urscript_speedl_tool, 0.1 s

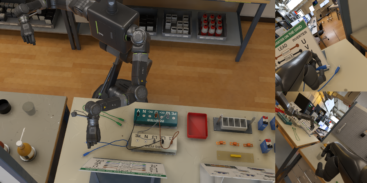R -638 1464 1263, 15 91 -40, 31 -42 -85, 10, tips 18 29 106, 17 65 108, 6 43 74, -10 40 66, -22 39 60. L -251 1596 649, -10 99 -11, -9 10 99, 2, tips 18 -34 106, 20 -57 107, 7 -45 62, -10 -43 56, -22 -42 51. Base. Camera 1716, 1 85 53, 100 -1 0

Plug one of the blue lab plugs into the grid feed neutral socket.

speedl(in_tool([0.000, 0.000, 0.000, 0.00, 0.00, 0.00]), a=5) # right
rq_move(227) # right
set_thumb([0.000, 0.000, 0.000]) # right
set_index([0.000, 0.000, 0.000]) # right
set_middle([0.000, 0.000, 0.000]) # right
set_ring([0.000, 0.000, 0.000]) # right
set_little([0.000, 0.000, 0.000]) # right
speedl(in_tool([-0.128, -0.060, -0.130, 0.13, -0.61, 0.31]), a=5) # left
rq_move(255) # left
set_thumb([0.000, 0.000, 0.000]) # left
set_index([0.000, 0.000, 0.000]) # left
set_middle([0.000, 0.000, 0.000]) # left
set_ring([0.000, 0.000, 0.000]) # left
set_little([0.000, 0.000, 0.000]) # left
set_base([0.000, 0.000, 0.00])
